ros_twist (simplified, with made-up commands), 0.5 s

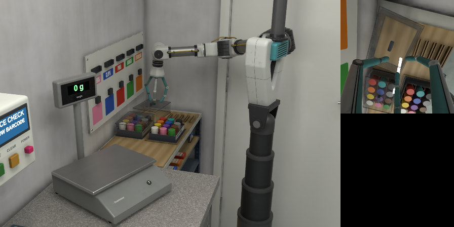R 730 -222 120, 6 3 -100, -100 0 -6, 56, tips 0 -34 199, 30 18 200, -30 17 200. Base. Camera -602 1605 878, 52 -78 -35, -83 -56 0

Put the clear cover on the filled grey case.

twist: {linear: {x: 0.050, y: -0.040, z: -0.020}, angular: {x: -0.01, y: -0.05, z: 0.19}}
gripper: {position: 0.056}
thumb: {thumb_x: 0.000, thumb_y: 0.000, thumb_z: 0.000}
index: {index_x: 0.000, index_y: 0.000, index_z: 0.000}
middle: {middle_x: 0.000, middle_y: 0.000, middle_z: 0.000}
cmd_vel: {linear: {x: 0.000, y: 0.000}, angular: {z: 0.000}}
